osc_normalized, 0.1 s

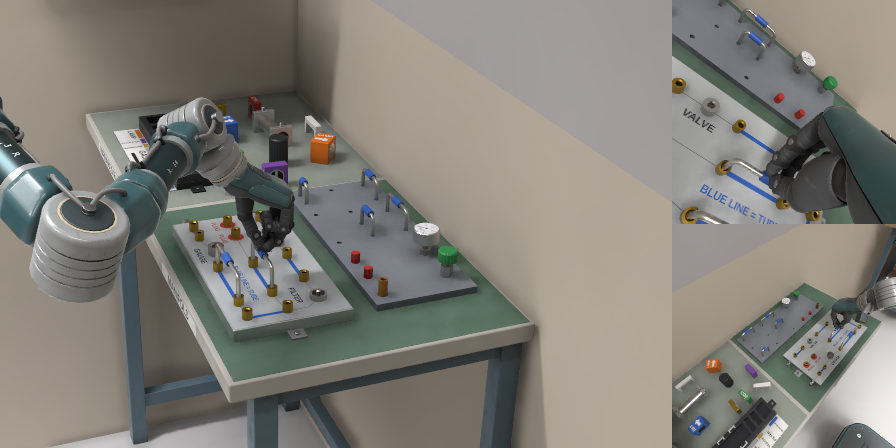R 484 -209 73, 1 0 -100, 100 -2 1, 0, tips 15 40 124, 24 49 125, 6 49 124, -10 40 63, -21 40 57. Base. Camera 8 -1581 840, 35 82 -45, 92 -38 2

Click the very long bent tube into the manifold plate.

[-0.001, 0.001, -0.015, 0.000, 0.000, 0.000, 1.00, 0.000, 0.000, 0.000, 0.000, 0.000, 0.000, 0.000, 0.000, 0.000, 0.000, 0.000, 0.000, 0.000, 0.000, 0.000, 0.000, 0.000, 0.000]
